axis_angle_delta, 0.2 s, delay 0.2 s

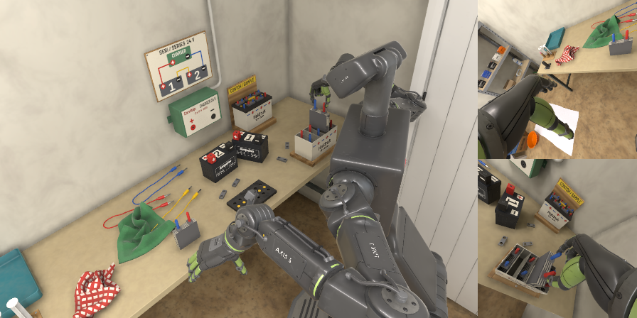R 274 -539 256, -1 0 -100, 91 -41 -1, 34, tips 14 14 124, 15 81 125, 6 45 63, -10 43 56, -22 41 51. L 297 398 305, -1 1 -100, -96 -29 1, 96, tips 15 12 123, 21 -106 124, 4 -106 125, -13 -107 122, -28 -104 102. Base. Camera -21 816 1040, 37 -70 -61, -91 -40 -10

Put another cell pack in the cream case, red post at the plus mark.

right position: 0.1 0.0 -0.6; rotation: -0.29 -0.70 -0.65 0.5; gripper: 1.9; thumb: 0.1 2.5 -0.5; index: 0.3 -2.6 -0.5; middle: 0.0 0.0 0.0; ring: 0.0 0.0 0.0; little: 0.0 0.0 0.0
left position: 0.0 0.0 0.0; rotation: -0.59 0.80 0.06 0.1
base: 0.0 0.0 0.0
